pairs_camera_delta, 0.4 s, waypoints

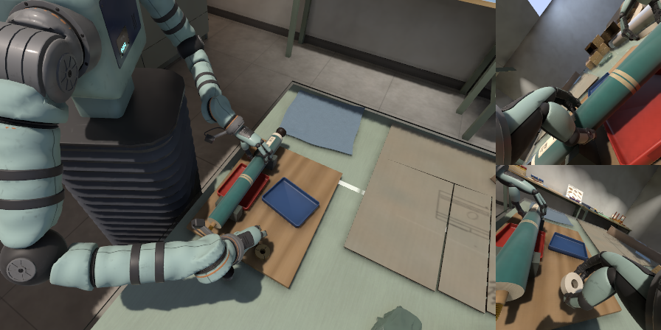R -4 186 732, -8 31 95, 92 -35 19, 32, tips 12 17 104, 18 63 106, 3 61 105. L 37 -17 892, 34 74 58, -80 -11 59, 38, tips 15 -13 105, 20 -64 105, 4 -65 105. Base. Camera 753, 3 -63 -78

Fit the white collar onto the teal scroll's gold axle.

R: position x=-20 y=+0 z=-8 rotation rx=+12.9 ry=+3.2 rz=+10.2 grip=-15 thumb thumb_x=+3 thumb_y=+29 thumb_z=-10 index index_x=+0 index_y=-18 index_z=-5 middle middle_x=+0 middle_y=-9 middle_z=-3 | L: position x=+0 y=+0 z=+0 rotation rx=-0.1 ry=-0.1 rz=-0.1 grip=-15 thumb thumb_x=+4 thumb_y=-39 thumb_z=-15 index index_x=-2 index_y=+27 index_z=-10 middle middle_x=+0 middle_y=+15 middle_z=-5 | base forward=+0 left=+0 turn_left=+0.0
